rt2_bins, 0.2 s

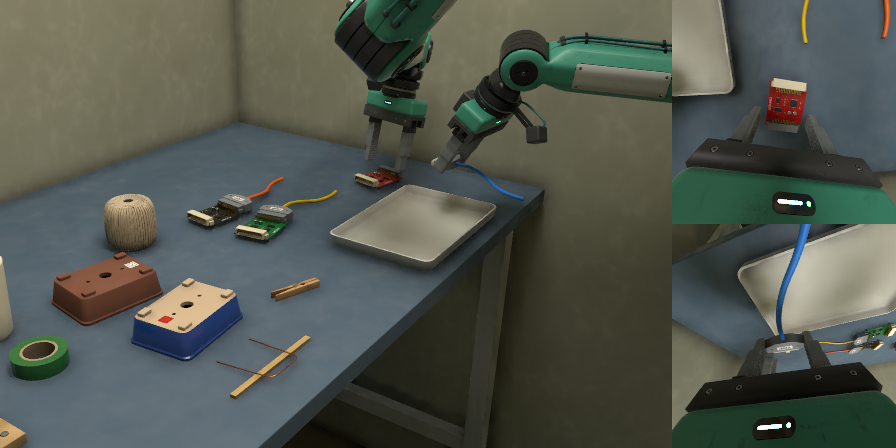R 459 256 98, 36 36 -86, -71 71 0, 54. L 623 341 42, -14 18 -97, 77 63 1, 66. Camera -671 555 493, 91 -9 -41, -9 -100 2

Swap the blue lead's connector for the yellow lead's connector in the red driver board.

0 128 128 128 128 128 128 153 116 123 148 115 117 92 102
